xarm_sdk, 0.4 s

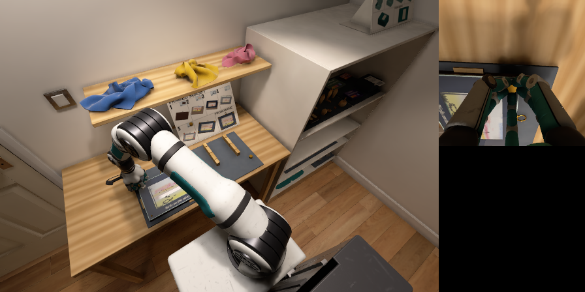R 618 242 44, 0 0 -100, 62 -79 0, 14, tips 0 -15 146, 14 -6 146, 11 11 147, -9 13 146, -15 -4 146. Base. Head -32 50. Camera 9 148 910, 54 -34 -77, -53 -85 0
arm.set_servo_cartesian([617.8, 242.2, 43.8, -179.9, 0.0, 38.1])
arm.set_gripper_position(78)
arm.move_thumb(0.0, -14.9, 146.4)
arm.move_index(14.2, -5.7, 146.1)
arm.move_middle(10.5, 11.2, 146.6)
arm.move_ring(-8.8, 12.7, 145.7)
arm.move_little(-14.7, -3.5, 145.7)
base.move(0.0, 0.0, 0.0)
head.move(-32.0, 50.1)

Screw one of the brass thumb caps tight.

arm.set_servo_cartesian([618.0, 242.4, 44.6, -179.9, -0.1, 38.0])
arm.set_gripper_position(2)
arm.move_thumb(0.0, 4.4, 134.1)
arm.move_index(-8.0, 6.0, 130.0)
arm.move_middle(-10.5, -6.8, 128.6)
arm.move_ring(4.0, -9.4, 128.7)
arm.move_little(12.2, 0.7, 127.7)
base.move(-0.1, -0.1, 0.0)
head.move(-31.9, 50.1)
